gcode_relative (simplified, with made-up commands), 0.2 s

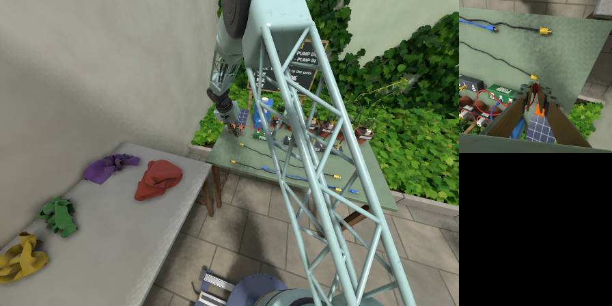R 823 440 135, 30 -21 -93, -1 97 -23, 14. Base. Camera 56 235 782, 65 22 -73, 31 -95 0

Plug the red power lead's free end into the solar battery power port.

G91 G1 X18.2 Y34.4 Z5.4 A2.3 B-5.7 C-3.8 S0.0
